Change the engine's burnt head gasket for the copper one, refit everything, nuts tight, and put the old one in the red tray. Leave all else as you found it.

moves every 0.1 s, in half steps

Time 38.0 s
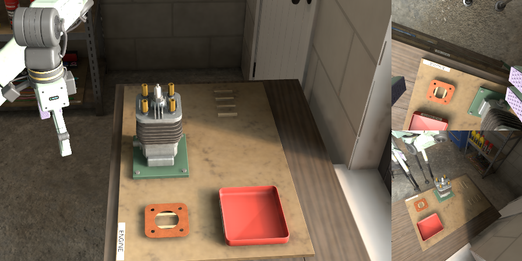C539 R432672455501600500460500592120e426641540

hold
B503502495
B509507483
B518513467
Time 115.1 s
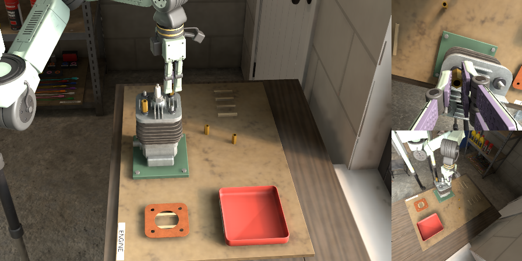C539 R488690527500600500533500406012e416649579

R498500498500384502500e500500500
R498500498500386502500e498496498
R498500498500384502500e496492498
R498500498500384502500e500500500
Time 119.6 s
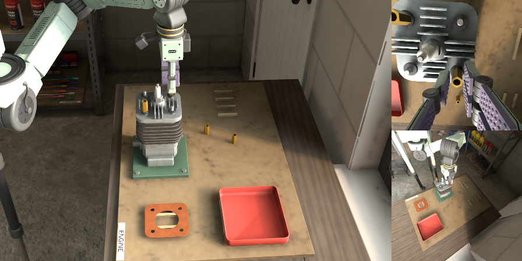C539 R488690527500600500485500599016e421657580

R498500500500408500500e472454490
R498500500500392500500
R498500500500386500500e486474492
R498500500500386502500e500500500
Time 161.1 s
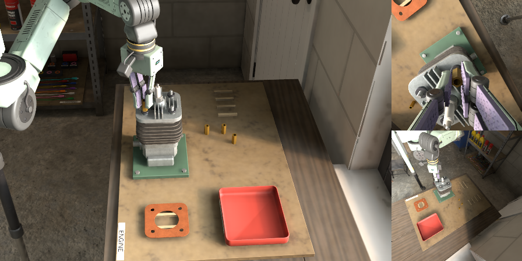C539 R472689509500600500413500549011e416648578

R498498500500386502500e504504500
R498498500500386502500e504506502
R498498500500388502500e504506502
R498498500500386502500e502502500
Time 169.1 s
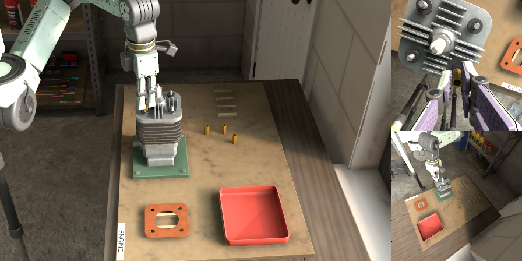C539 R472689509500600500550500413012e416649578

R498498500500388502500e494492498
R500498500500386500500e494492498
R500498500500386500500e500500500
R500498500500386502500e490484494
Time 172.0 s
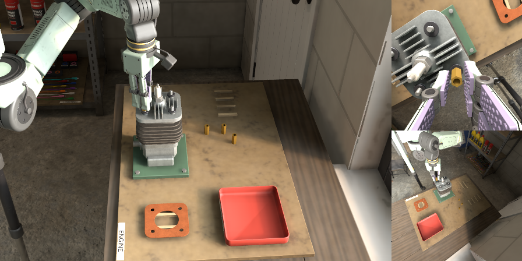C539 R472689509500600500456500410019e423657579

R500500500500612500500e498498500
R500500500500612498500e504506502
R500500500500614498500e504506502
R500500500500614500500e498498500
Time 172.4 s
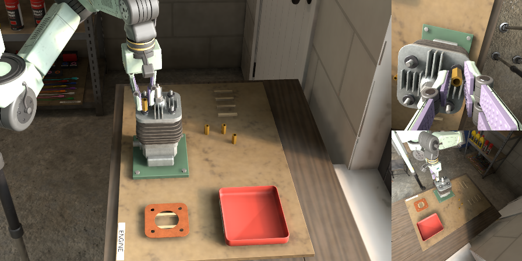C539 R472689509500600500401500485019e423657580

R500500500500616500500e496494498
R500500500500612500500e496494500
R500500500500614500500e504504500
R500500500500612498500e504508502
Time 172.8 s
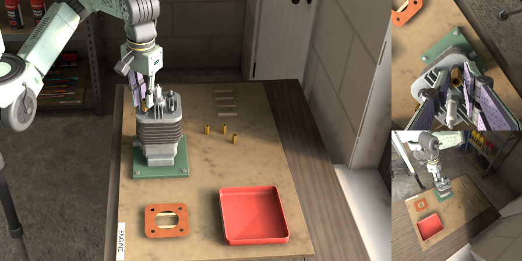C539 R472689509500600500425500566019e423657579

R500500500500616498500e500502500
R500500500500614500500e496494500
R500500500500612500500e494490498
R500500500500604500500e506506500
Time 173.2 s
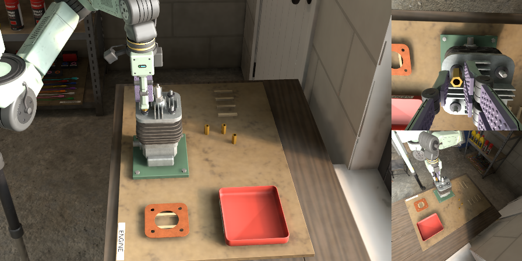C539 R472689509500600500500500600019e422656579

R500500500500564500500
R500500500500524500500
hold
hold
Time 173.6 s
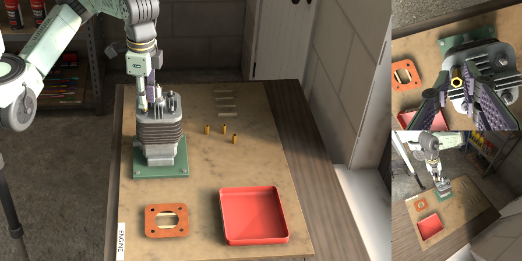C539 R472689509500600500520500598019e424659580

hold
hold
hold
R500502500
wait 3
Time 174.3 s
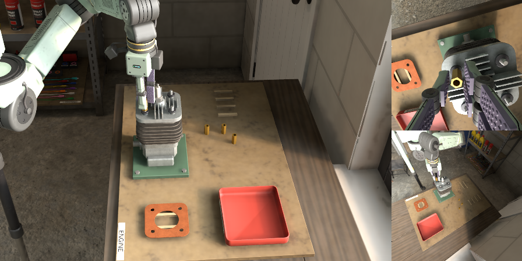C539 R472689509500600500519500598019e424659580

R500500500500496500481
R500500500500486500500
R500498500500448500500
R500498500500408500500e458444492
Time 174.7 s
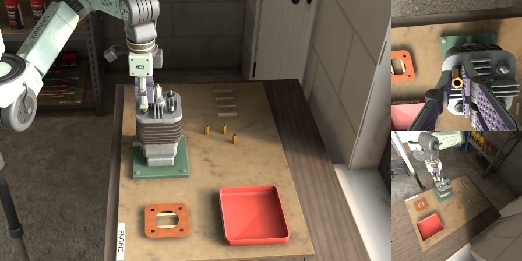C539 R472689509500600500501500600013e422656579

R500498502500388500500e458444490
R500498502500384500500e478470492
R500498502500386502500e490486496
R500498502500384502500e496492496
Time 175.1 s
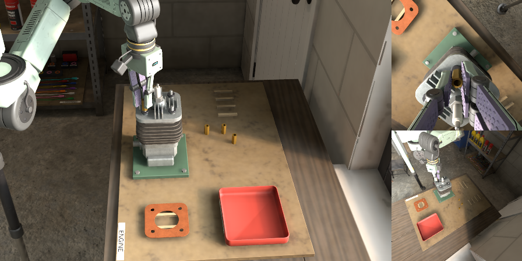C539 R472689509500600499418500558012e416648578

R500496502500386502500e500498498
R498496502500388500500e502502500
R498496502502386500500e500500500
R498496502500386502500e500498498
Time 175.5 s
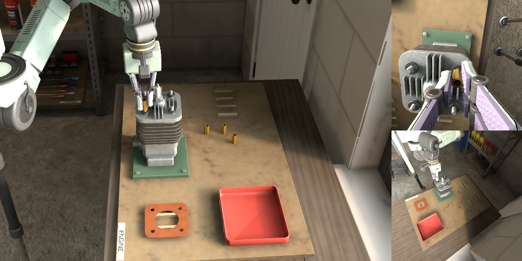C539 R472689509501600500403500475012e416648578

R498496502500386502500e500498498
R498496500500388502500e502498498
R498496500500388502500e502500500
R498496500500386502500e504502500
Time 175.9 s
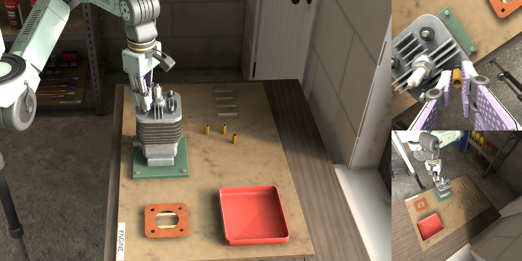C539 R472689509500600500456500410012e416648578

R498496500500384502500e504504500
R498496500500388502500e496492496
R498494498500388502500e494488496
R498494498500386502500e498494498
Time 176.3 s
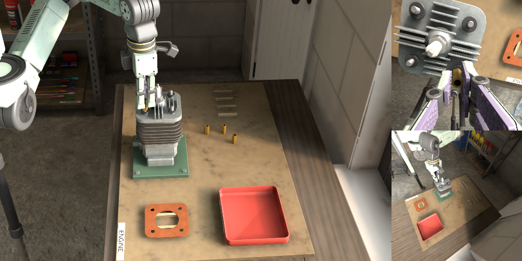C539 R472689509500600500540500408012e415647578

R498494498500386500500e502500500
R498494498500388500500e504504500
R500494498500388502500e504504502
R500494498498386502500e496492498
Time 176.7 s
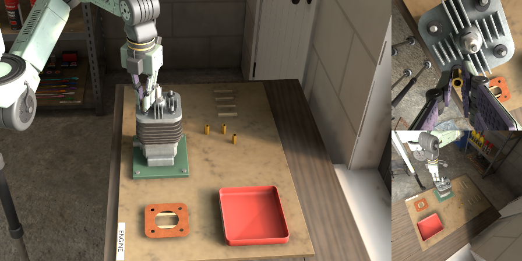C539 R472689509500600500592500461012e416648578

R500494498500386500500e490484496
R500494498500394500500e496494498
R500498500500432500500e502504500
hold
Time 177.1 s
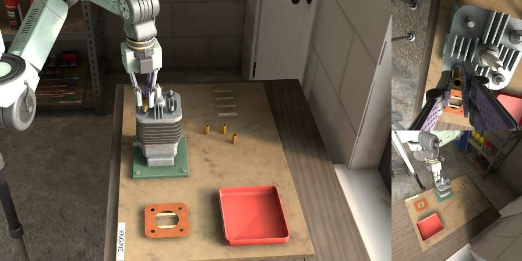C539 R472688509500600500595500532012e415646577

hold
hold
R500480500
R500454500
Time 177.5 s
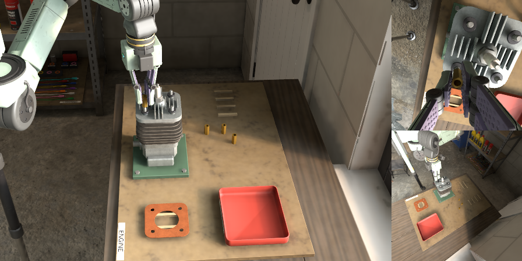C539 R472685509500600500595500532012e415646577

R500436500500504500500
R508430504500512500500
R534446518500540500500e538510492
R564470531500570500500e566538495
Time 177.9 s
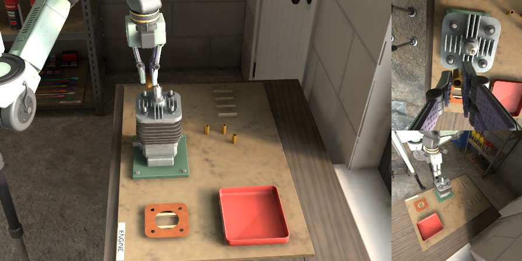C539 R477672512500600499599500510012e418643574

R591488545500588500500e580552493
R605498551502592498500e574544485
R611504553502596498500e558522477
R611508553502600498500e548506471
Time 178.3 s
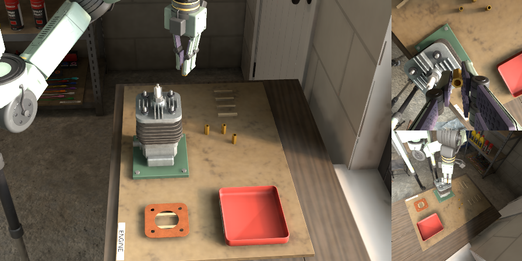C539 R499671523499600499582501443012e434652571

R603522551502604496500e544512475
R591542545500608496500e538524484
R572568535500610496500e518518496
R550590523500610496500e504522508
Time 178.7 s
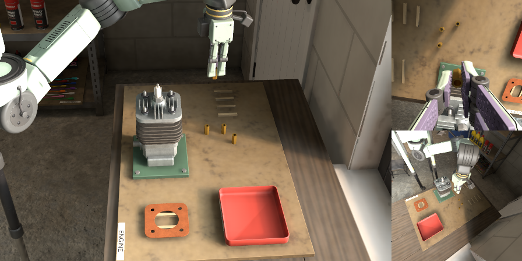C539 R517682532499600500515500401012e442655567

R530608516500610496500e496542522
R516622508500608496500e492548528
R506622504500600498500e492554528
R500624502500598500500
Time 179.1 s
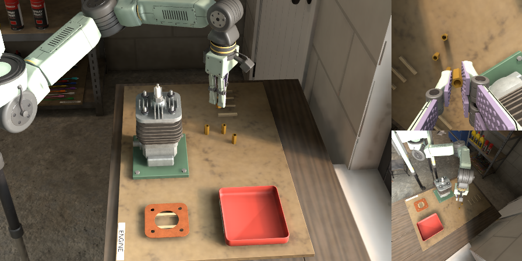C539 R520708533500600500440500420012e441665572

R500624498498594500500
R500620498498586498500
R500598500500552498500
R500574500500518500500
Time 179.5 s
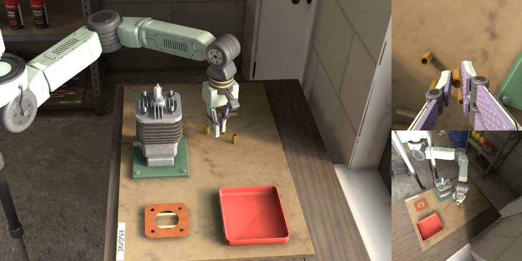C539 R520730533500600500409500458012e441680576

R500550500
R500532500
R498516500
hold
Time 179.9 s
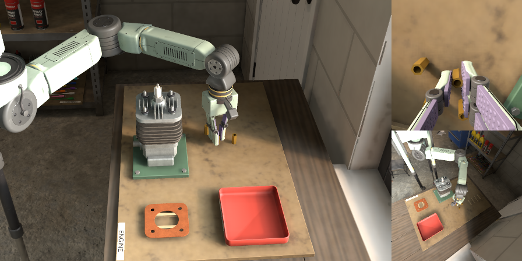C539 R520737533500600500409500460012e441684576

R500504500500500500500
hold
R500500500
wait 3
R500500500500500500520
hold
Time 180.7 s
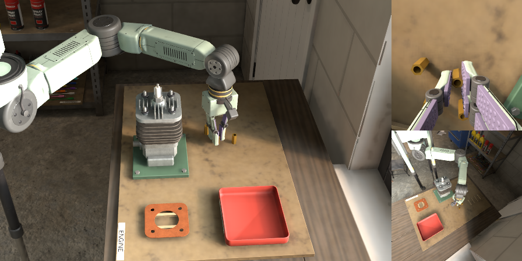C539 R520737533500600500408500460014e441684576

hold
hold
hold
hold
hold
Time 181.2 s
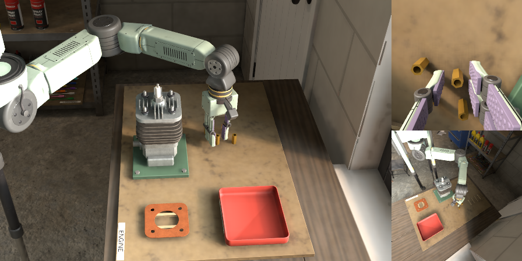C539 R520737533500600500408500460032e441684576

R500482500
R500460500500498500500
R500430500500488500500
R500404500500474500500
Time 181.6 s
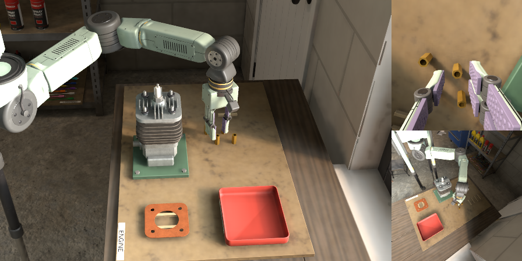C539 R520729533500600500410500456032e441679576

R500388500500464500500
R500380500500458502500e496408478
R498378500500458502500e492404474
R494378498500456500500
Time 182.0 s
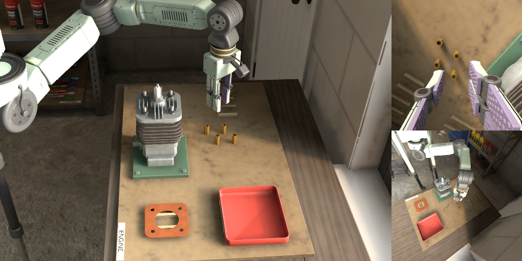C539 R520703533500600500427500432032e440661571

R482386494500454500500
R468388488500450500500e484442482
R440408479500446502500e468454496
R414434471500446502500e448458511
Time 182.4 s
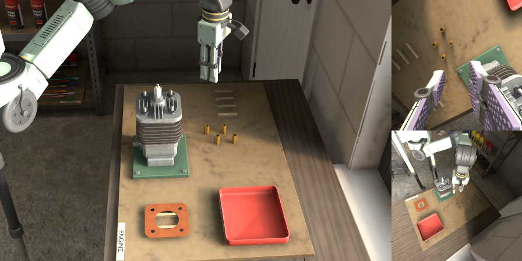C539 R512679530500600500458500409032e435649568

R398462465500450502500
R392488461500456502500
R392504459500458502500e432488527
R402512465498462502500e448506527
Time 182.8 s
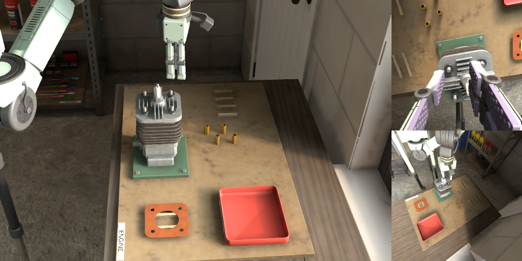C539 R492674523501600500488501401032e420642573

R434528477498474502500e476528526
R468548488498484502500e496536522
R490556496
R498548500500498502500
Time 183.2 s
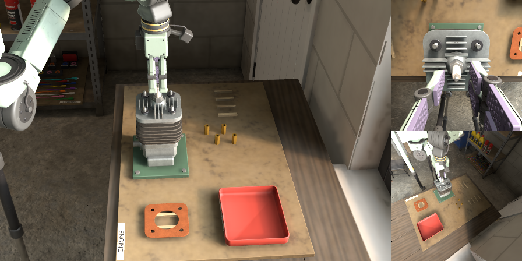C539 R480682518501600500507500400032e416648578

R500540500
R500534500
R500522500
hold
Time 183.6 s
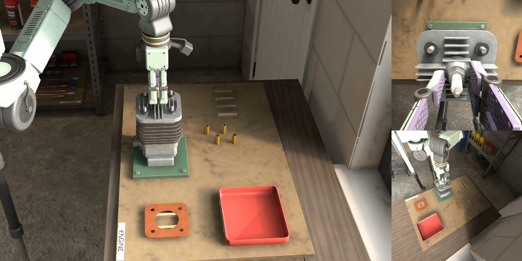C539 R480690518500600500507500400032e416651579

hold
R500500500500500500468
hold
hold
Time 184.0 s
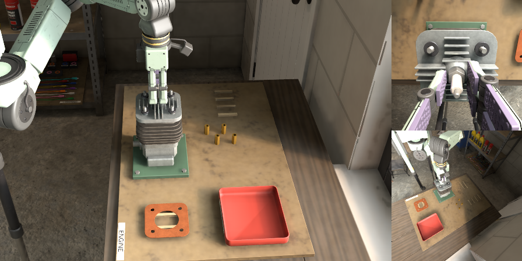C539 R480690518500600500507500400023e416651579

hold
hold
hold
hold
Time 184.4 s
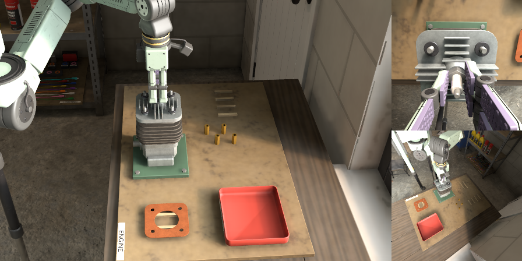C539 R480690518500600500507500400020e416651579

R500488500
R500472500
R500460500
R500452500
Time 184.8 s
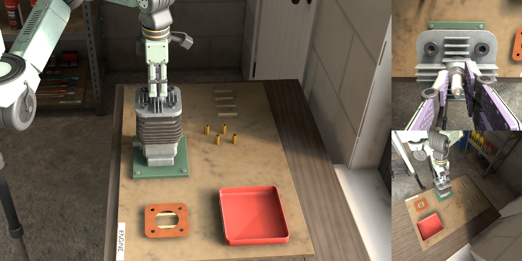C539 R480686518500600500507500400020e416649578

R500450512
R498454530
R499466560
R499480586
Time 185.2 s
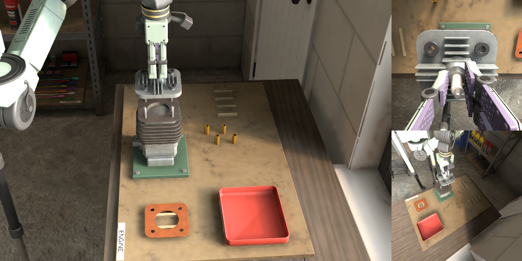C539 R479676528500600500507500400020e413647578

R499490602
R499496606
R499500602e452506515
R499502606e448500511
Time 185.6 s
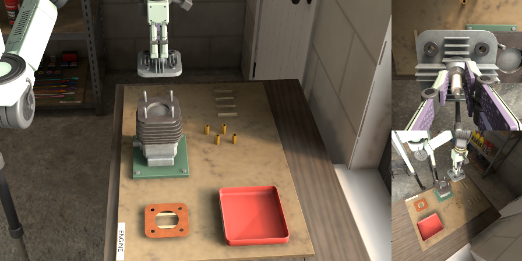C539 R479676548500600499507499400020e404651583

R497512604e460514512
R499528600e466518512
R501550588e462510508
R499568572e466522512
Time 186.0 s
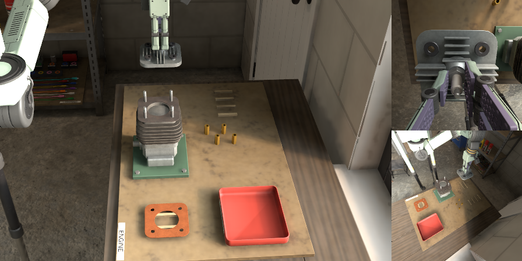C539 R479685571500600500507500400020e396654585

R499582548e476538516
R500596530e482548518
R500602514e486548516
R500602504
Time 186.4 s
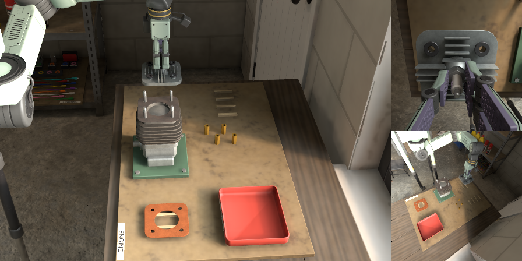C539 R478704578500600500507500400020e391664589

R500598498
R500594498
R500574498
R498556498
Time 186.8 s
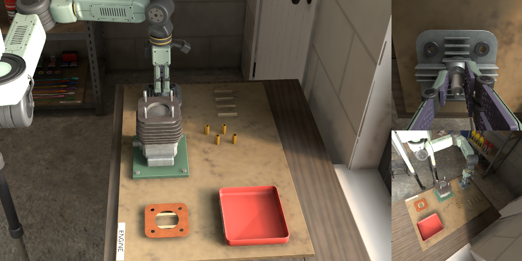C539 R479726577500600500507500400020e390674591

R500536498
R500522500
R500510500
hold
hold
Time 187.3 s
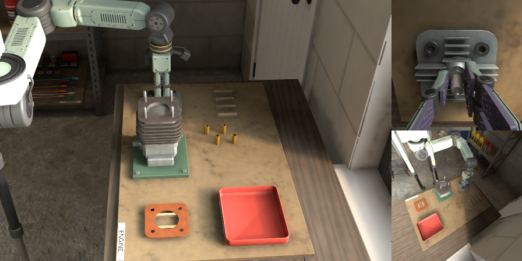C539 R479731577500600500507500400020e390677592

R500498500
hold
hold
hold
R500496500
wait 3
R500500500500500500540
R500502500500500500540
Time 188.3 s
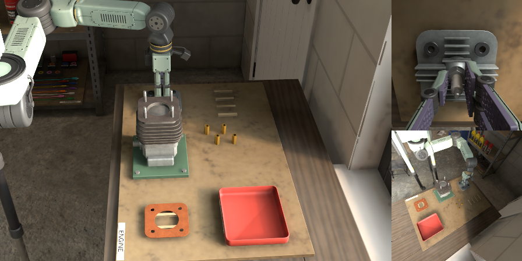C539 R479731577500600500507500400021e390677592

R498504500500500500540
R498504500500500500540
R500502500500500500540
R500500500500500500540
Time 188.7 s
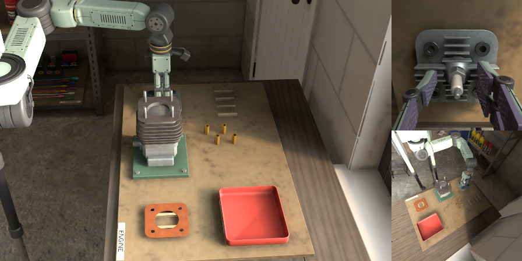C539 R479731577500600500507500400057e390677592

R500500500500500500540
R500500500500500500540
R500500500500500500540
R500500500500500500540
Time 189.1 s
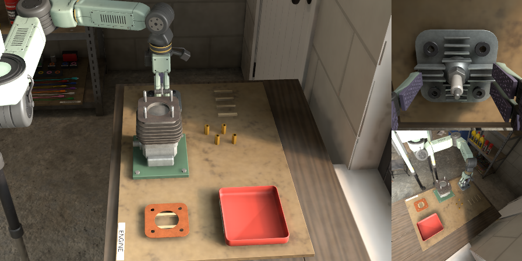C539 R479731577500600500507500400092e390677592

R500500500500500500532
hold
hold
hold
